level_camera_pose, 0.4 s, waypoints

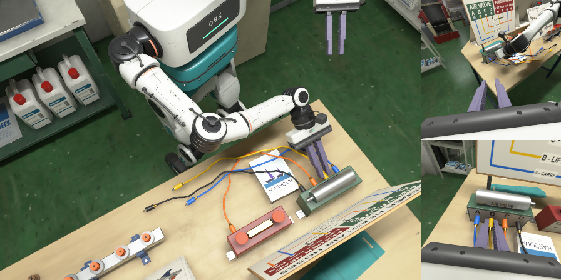R 280 1086 382, 36 65 -67, -88 -1 -48, 12. L 329 936 730, -1 55 -84, -100 1 1, 24. Base. Camera 1136, -6 91 42, 100 7 0
R570771346536565433412499452012 L582734433499555416400501501024 B500500500

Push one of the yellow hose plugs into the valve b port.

R573771341537563432412500452000 L583734432499555417400500501024
